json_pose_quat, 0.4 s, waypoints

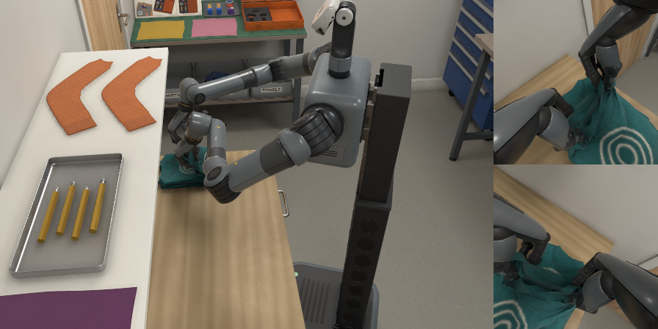R 620 -126 100, -35 6 -94, 84 47 -28, 1, tips 16 37 124, 24 53 125, 6 55 126, -13 48 121. L 556 -40 97, -25 -23 -94, -95 -15 29, 4, tips 15 -33 124, 24 -52 125, 6 -56 124, -12 -45 120. Base. Camera -42 1304 1273, 21 -74 -64, -96 -26 -2
{"right": {"position": [0.620, -0.126, 0.100], "rotation": [0.167, -0.509, -0.842, 0.065], "gripper": 0.001, "thumb": [0.016, 0.037, 0.124], "index": [0.024, 0.053, 0.125], "middle": [0.006, 0.055, 0.126], "ring": [-0.013, 0.048, 0.121]}, "left": {"position": [0.556, -0.040, 0.097], "rotation": [0.171, 0.759, -0.628, -0.022], "gripper": 0.004, "thumb": [0.015, -0.033, 0.124], "index": [0.024, -0.052, 0.125], "middle": [0.006, -0.056, 0.124], "ring": [-0.012, -0.045, 0.120]}, "base": [0.000, 0.000, 0.000]}

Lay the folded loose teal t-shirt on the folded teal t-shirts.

{"right": {"position": [0.630, -0.122, 0.089], "rotation": [0.185, -0.509, -0.836, 0.092], "gripper": 0.000, "thumb": [0.022, 0.076, 0.103], "index": [0.022, 0.031, 0.114], "middle": [0.006, 0.039, 0.117]}, "left": {"position": [0.565, -0.036, 0.090], "rotation": [0.201, 0.760, -0.617, -0.038], "gripper": 0.000, "thumb": [0.022, -0.073, 0.104], "index": [0.022, -0.026, 0.112], "middle": [0.006, -0.046, 0.119], "ring": [-0.013, -0.043, 0.119]}, "base": [0.000, 0.000, 0.001]}
